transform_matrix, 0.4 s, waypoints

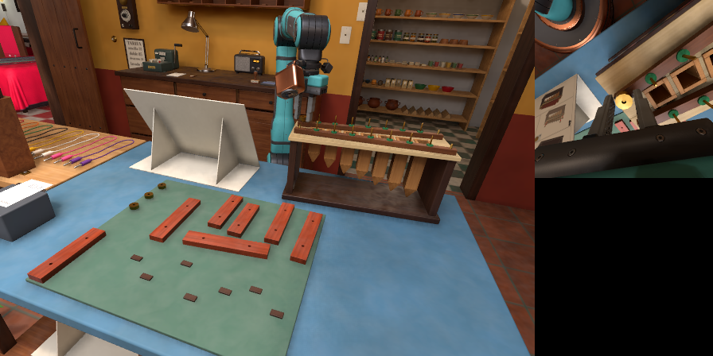R 490 37 1010, 0 0 -100, 56 83 0, 29. Base. Camera 1351 -55 1248, -88 -1 -47, -3 100 4
matrix: -0.830 0.557 -0.003 0.490 0.557 0.830 0.001 0.037 0.003 -0.001 -1.000 1.010; gripper: 0.029
base: 0.000 0.000 0.000

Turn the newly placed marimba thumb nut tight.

matrix: -0.905 -0.426 -0.002 0.491 -0.426 0.905 0.000 0.036 0.002 0.001 -1.000 1.010
base: 0.001 -0.001 0.000
